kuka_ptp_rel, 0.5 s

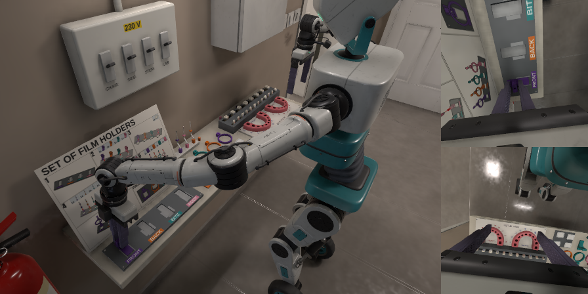R joints 99 57 -76 137 -71 101 -97, 290 -200 222, 0 0 -100, 0 100 0, 128. L joints 70 73 -81 50 85 -75 67, 411 709 34, 0 14 -99, -100 1 0, 22. Torso joints 380. Base. Camera -111 930 795, 45 -63 -63, -81 -59 2

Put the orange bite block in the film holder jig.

L: PTP_REL {A1 2.79, A2 3.53, A3 1.50, A4 7.32, A5 -1.58, A6 -4.15, A7 -0.01}
L: GRIP(19.5)
